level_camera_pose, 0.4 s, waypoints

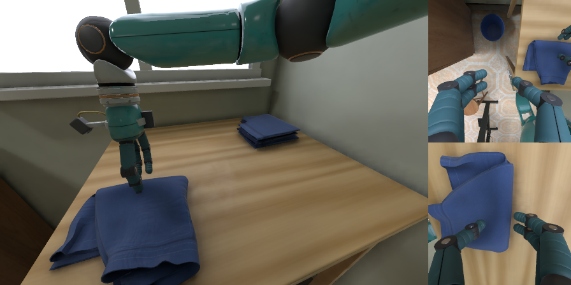R -155 212 226, 4 98 -17, -30 17 94, 48, tips 0 -33 145, 12 32 146, -12 32 147. L -356 46 105, 0 100 1, 96 0 27, 43, tips 0 31 146, 12 -30 147, -12 -30 147. Base. Head -28 30. Camera 1032, 0 50 87, 100 0 0
R461553307504598483470517594048t500500500i500500500m500500500 L411512276500600501596500527043t500500500i500500500m500500500 B500500500 E500500

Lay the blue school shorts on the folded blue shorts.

R461560307505598483472518594048m500501500
